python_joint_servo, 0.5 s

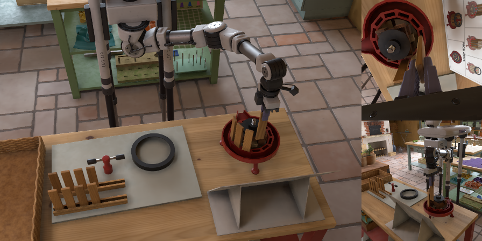R joints -71 106 83 57 80 104 -78, 716 428 308, 0 1 -100, 100 1 0, 9. Torso joints 676. Base. Camera 1698 -50 1439, -66 11 -74, 16 99 0
arm.servo_j([-1.247, 1.848, 1.457, 0.989, 1.403, 1.810, -1.356])
arm.gripper.move(0.009)
torso.move(0.676)
base.move(0.000, 0.000, 0.000)

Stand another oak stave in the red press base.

arm.servo_j([-1.291, 1.761, 1.497, 1.098, 1.437, 1.715, -1.402])
arm.gripper.move(0.000)
